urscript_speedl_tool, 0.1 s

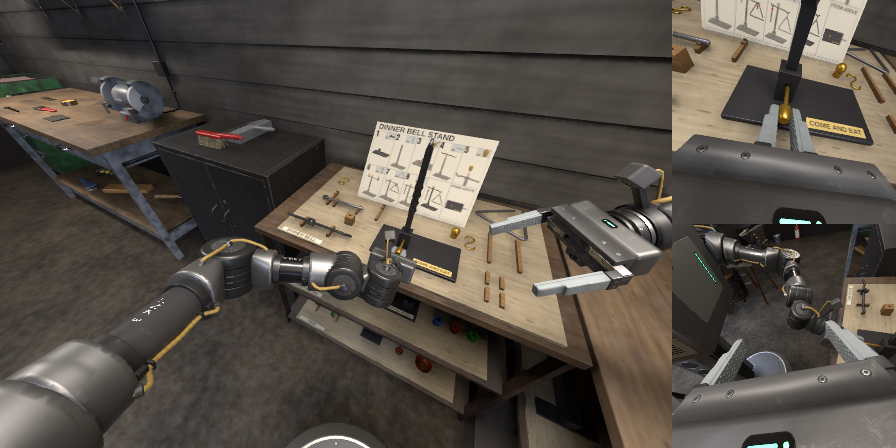R 282 264 230, -92 40 2, 2 0 100, 110. L 182 494 437, 43 42 80, 88 0 -48, 17. Base. Head 0 41. Camera 1334, 0 66 75, 100 0 0

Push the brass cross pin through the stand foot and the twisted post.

speedl(in_tool([0.000, 0.000, 0.000, 0.00, 0.00, 0.00]), a=5) # right
rq_move(0) # right
speedl(in_tool([0.011, 0.004, 0.019, 0.00, 0.00, 0.00]), a=5) # left
rq_move(254) # left
set_base([0.000, 0.000, 0.00])
set_head([0.00, 0.00])
